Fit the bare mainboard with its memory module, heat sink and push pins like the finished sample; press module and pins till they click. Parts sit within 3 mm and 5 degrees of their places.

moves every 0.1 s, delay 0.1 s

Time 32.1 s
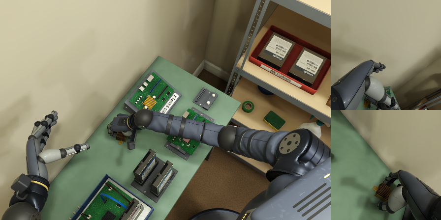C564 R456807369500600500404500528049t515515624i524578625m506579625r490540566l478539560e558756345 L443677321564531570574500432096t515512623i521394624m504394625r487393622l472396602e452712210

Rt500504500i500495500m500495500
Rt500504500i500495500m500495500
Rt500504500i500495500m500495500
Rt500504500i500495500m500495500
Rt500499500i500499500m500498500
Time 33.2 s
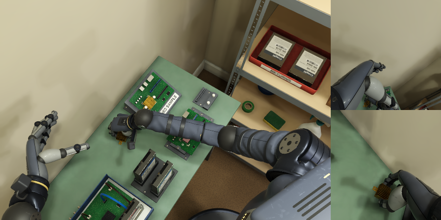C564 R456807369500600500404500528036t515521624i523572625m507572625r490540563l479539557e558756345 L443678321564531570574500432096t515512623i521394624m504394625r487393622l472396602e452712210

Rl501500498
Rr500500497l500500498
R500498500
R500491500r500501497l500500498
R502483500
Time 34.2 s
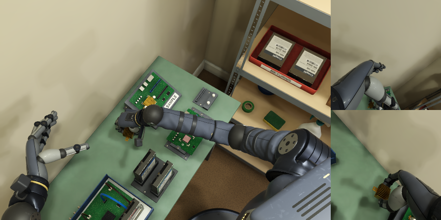C564 R467795368499600500406500533036t515520624i524571626m507571625r490541557l478540552e566758347 L443678321564531570574500432096t515512623i521394624m504394625r487393622l472396602e452712210

R554500497499507499500
R554501496500507499500r499501499l500501500
R554500496500508500500
R554500497500508500500
R554501497500507499500
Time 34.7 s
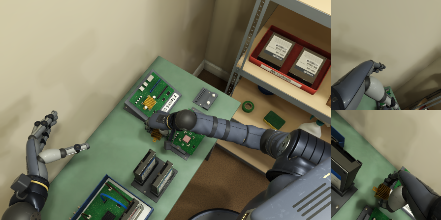C564 R499794366499600500412499547036t515520624i524571626m507571625r490543556l478542551e599761343 L443678321564531570574500432096t515512623i521394624m504394625r487393622l472396602e452712210

R554501497500507499500e549494484
R551502497499507499500e547492482
R540504497499506499500e537491485
R527507498500504500500
R514508499
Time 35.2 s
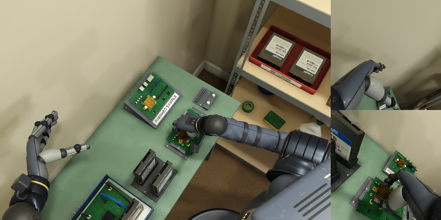C564 R521795365500600499417500556036t515520624i524571626m507571625r489543556l478542551e618758337 L443677321564531570574500432096t515512623i521394624m504394625r487393622l472396602e452712210

R505507500
R500503500500500499500
hold
hold
hold
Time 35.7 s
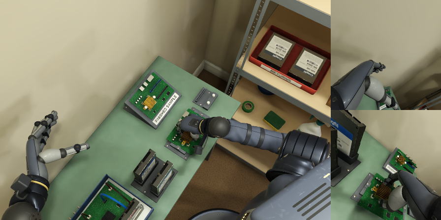C564 R523797365500600500418500557036t515520624i524571626m507571625r489543556l478542551e622757334 L443678321564531570574500432096t515512623i521394624m504394625r487393622l472396602e452712210

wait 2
R500504500499501500500
R499507501
R499507500499501501500
R499505500
R500505500
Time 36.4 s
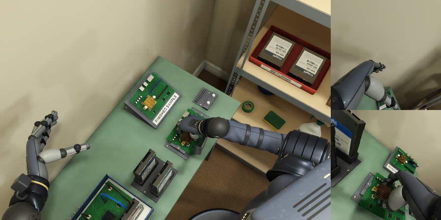C564 R523800365500600499418500558036t515520624i524571626m507571625r489543556l478542551e621757334 L443678321564531570574500432096t515512623i521394624m504394625r487393622l472396602e452712210

R500504500
hold
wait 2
Rt500506499i500497499m499497499
Rt500499500i500499500m500499500
Rt500498500i500502500m500502500
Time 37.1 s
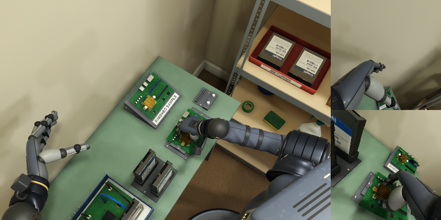C564 R523801365499600498418500558036t515520624i524571626m507571625r489543556l478542551e621758333 L443677321564531570574500432096t515512623i521394624m504394625r487393622l472396602e452712210

Rt500498500i500503500m500503500
Rt500497500i500504500m500504500
Rt500495500i500507500m500507500r500499502l500499501
Rt500497500r501497503l501498505
Rr500498506l500499503
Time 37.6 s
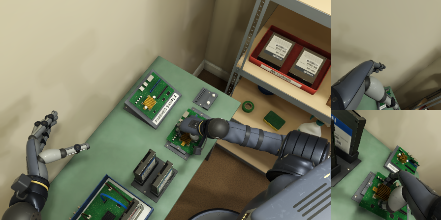C564 R523801365499600498418500558047t515515624i524577626m507577626r490542557l478541551e621758333 L443677321564531570574500432096t515512623i521394624m504394625r487393622l472396602e452712210

Rr500499504l501498506
Rr500500503
Rr500500502l501499504
Rr500500502
Rr500500502
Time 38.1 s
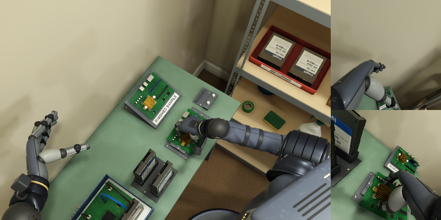C564 R523801365499600498418500558050t515514624i524579626m507580626r490540563l478539559e621758333 L443677321564531570574500432096t515512623i521394624m504394625r487393622l472396602e452712210

Rr500500502l500500501
Rr500500502
R500496500t500497500i500503500m500503500r500500502
R500489500
R500482500
R500477500
R500479500
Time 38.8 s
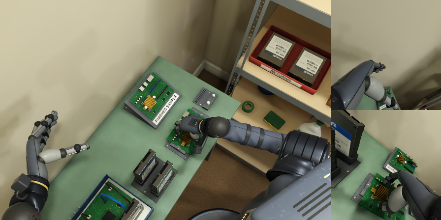C564 R523797365499600498418500558055t515512624i524582626m507582625r490540566l478539560e622757334 L443677321564531570574500432096t515512623i521394624m504394625r487393622l472396602e452712210

R500487500
R500495500
R500498500
hold
hold
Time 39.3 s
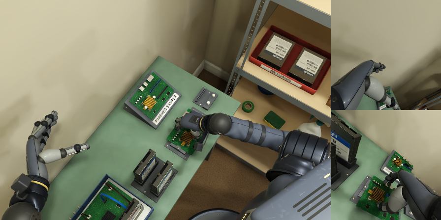C564 R523791365499600498418500558056t515512624i524582626m507582625r490540566l478539560e621757336 L443677321564531570574500432096t515512623i521394624m504394625r487393622l472396602e452712210

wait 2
Rt500499500i499501500m499499500
Rt500494501i498507501m499488496
Rt500486501i495516501m498470480
Rt500480499i494520498m500465461
Rt500482498i493516497m501475456
hold
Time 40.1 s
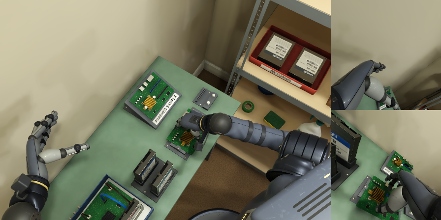C564 R523791365499600498418500558062t515499625i520598626m505554606r490540566l478539560e621757336 L443677321564531570574500432096t515512623i521394624m504394625r487393622l472396602e452712210

hold
Rm500499495
hold
hold
hold
hold
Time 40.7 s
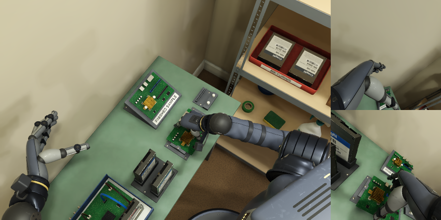C564 R523791365499600498418500558071t515488623i515604624m506543574r490540566l478539560e621757336 L443677321564531570574500432096t515512623i521394624m504394625r487393622l472396602e452712210

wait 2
R504500507500501500500t500513501i500492501
R509500515500503501500t500516501i500488501
R517500526499506501500t500515501i500488501
R523500535499509502500t500512500i500494499
R526500541499510502500t500514500i500492499
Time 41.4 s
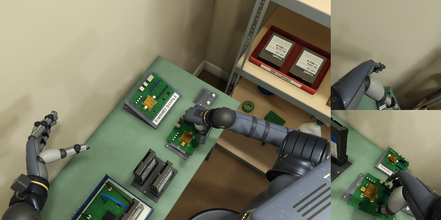C564 R528791373498600498422500563049t515503624i515591626m506543574r490540566l478539560e624755337 L443677321564531570574500432096t515512623i521394624m504394625r487393622l472396602e452712210

R527500543499510502500t500514500i500490500
R528500544500511502500t500512500i500489500
R528501544500511502500t500509500i500488500
R526505540499510502500t500508500i500488500
R522509535499508502500t500508500i500487500
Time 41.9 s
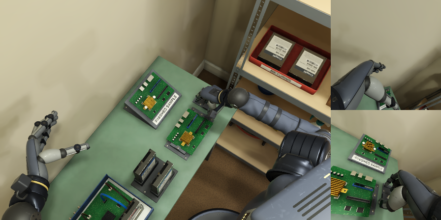C564 R543791396493600497436498577024t515521624i515576626m506543574r490540566l478539560e631749339 L443677321564531570574500432096t515512623i521394624m504394625r487393622l472396602e452712210

R515516524500506501500t501500500i500497500
R508521513t501506498i501492498m500500498r500500498l501500499
R503517504t500501500i500498500m500500501r500500501l501500500
R501508500t500504499i500494499m500501500r500501500
Rt500506499i500492498m500500498r500501498l500501498
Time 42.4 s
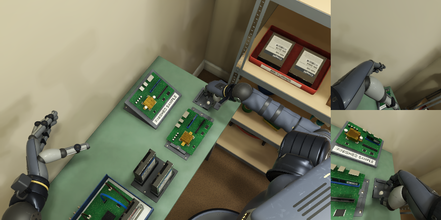C564 R548799405492600497442498581012t515528624i516566625m506543574r490540566l479539559e631749339 L443678321564531570574500432096t515512623i521394624m504394625r487393622l472396602e452712210

R500501500t500499500i499500500m500500501r500500501l500500501
Rt500502500i500498500m500500501r500499500l500500499
Rt499498501i499504501r500500502l500499501
Rt500502500i500498500r500501500
Rt500499501i500502501r500500501l500500501
hold
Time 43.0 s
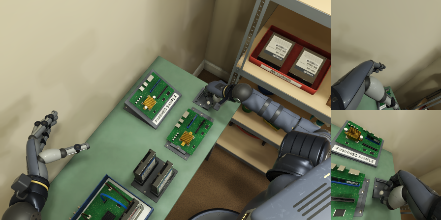C564 R548800405492600497442498581008t515530624i515563625m506544574r490541566l478539559e631750339 L443677321564531570574500432096t515512623i521394624m504394625r487393622l472396602e452712210

hold
R499504500500501500500
R498509501
R499510501500501501500
R500508500
R500505500
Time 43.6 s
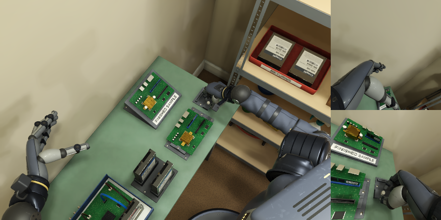C564 R548803406491600497443497582010t515529625i516564626m506544574r490540567l478539560e630751338 L443678321564531570574500432096t515512623i521394624m504394625r487393622l472396602e452712210

R500502500
R500501500
Rt500505500i500495500
Rt500506500i500494500
Rt500506500i500493500
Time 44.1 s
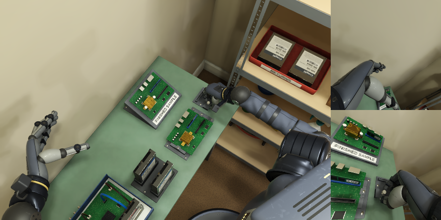C564 R548804406491600497443497582007t515531625i515562626m506544574r490540567l478539560e629751338 L443677321564531570574500432096t515512623i521394624m504394625r487393622l472396602e452712210

Rt500505500i501493500
Rt500505500i501493500
Rt500505498i501494498r500500499
Rt501511496i502489495m500500497r500500497l501500497
Rt502515494i503485493
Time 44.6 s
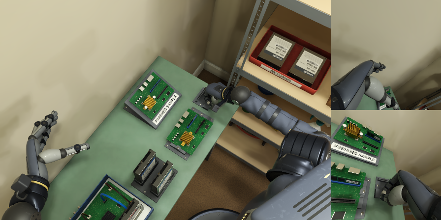C564 R548804406491600497443497582001t515534625i516557627m506544574r490540566l478539560e629751338 L443677321564531570574500432096t515512623i521394624m504394625r487393622l472396602e452712210

Rm500500497r500500497
Rt501515495m500500497r500500497l501500497
Rm500500497r500500497
Rm500500497r500500497
Rt502515495m500500497r500500497l500500498
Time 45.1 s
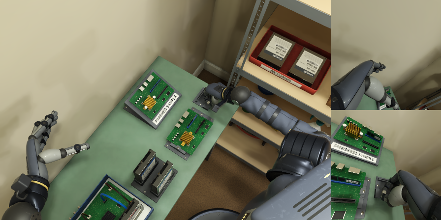C564 R548804406491600497443497582000t514536624i517556626m506544569r490540561l479539555e629751338 L443677321564531570574500432096t515512623i521394624m504394625r487393622l472396602e452712210

R500499500
R500493500t503515495m500500497r500501497l500501498
R500486500
R500477499m500500497l500501498
R499471497
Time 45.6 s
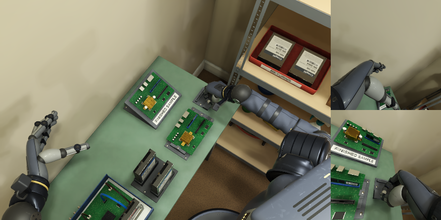C564 R548800406491600497443497582000t515536624i517556626m506544565r491541558l479540552e630751338 L443677321564531570574500432096t515512623i521394624m504394625r487393622l472396602e452712210

R494471489500498500500t503515495m500501498r499501499l500501499
R486477478500495500500
R478486465500492499500
R473495456500490499500t503515495r500501499l500501500
R471499452500490500500
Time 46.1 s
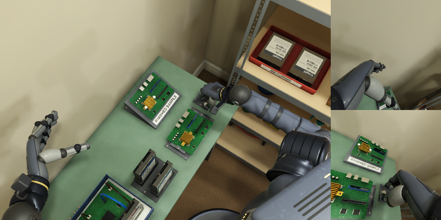C564 R541789394492600497436497577000t515536624i517556626m506545563r490541557l478541551e631749339 L443677321564531570574500432096t515512623i521394624m504394625r487393622l472396602e452712210

R471500451499490501500
R471500451499489500500
R471500452500490500500
R473501456500491500500
R476503462499492500500
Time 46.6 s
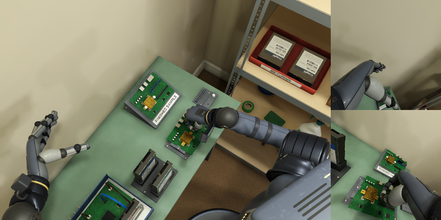C564 R524789366493600495422497562000t516535624i517556626m506545563r490542556l478542551e623756334 L443677321564531570574500432096t515512623i521394624m504394625r487393622l472396602e452712210

R484510475499494500500
R492517487
R498516495500499501500
R500510499
hold
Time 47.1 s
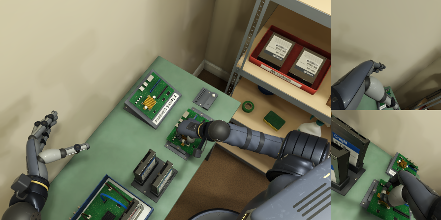C564 R519795358493600495418497558000t516535624i517556626m506545563r490542556l478542551e620759331 L443677321564531570574500432096t515512623i521394624m504394625r487393622l472396602e452712210

hold
hold
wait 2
R501504501500499500500t504515495i501486495r500501499
R501507501500499499500
R501507501
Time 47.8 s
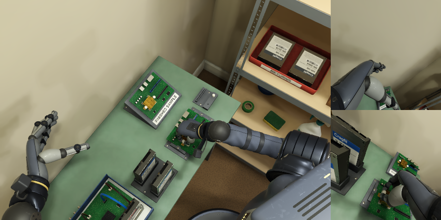C564 R519796359492600494418497557000t516535624i517556626m506545563r490542556l478542551e621759331 L443677321564531570574500432096t515512623i521394624m504394625r487393622l472396602e452712210

R500505500
R500505500
R500505500t500514495
hold
hold
